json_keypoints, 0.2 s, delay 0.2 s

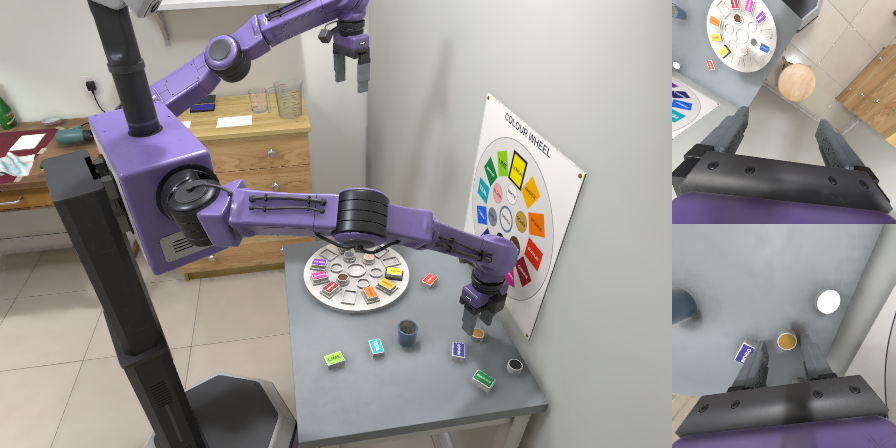R 561 -525 51, -1 0 -100, 100 -6 -1, 46. L 588 21 468, 0 0 -100, 0 100 0, 94. Base. Camera -88 -954 864, 43 69 -59, 84 -55 -3
{"right": {"points": [561.6, -525.0, 170.5, 528.0, -522.8, 50.7, 594.0, -526.5, 50.3]}, "left": {"points": [587.5, 21.4, 587.6, 587.6, 78.4, 467.6, 587.6, -35.6, 467.6]}, "base": [0.0, 0.0, 0.000]}

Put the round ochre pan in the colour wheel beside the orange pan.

{"right": {"points": [564.9, -529.6, 161.6, 532.0, -528.5, 41.6, 598.0, -531.6, 41.6]}, "left": {"points": [586.9, 22.0, 587.7, 586.9, 79.0, 467.7, 586.9, -35.0, 467.7]}}
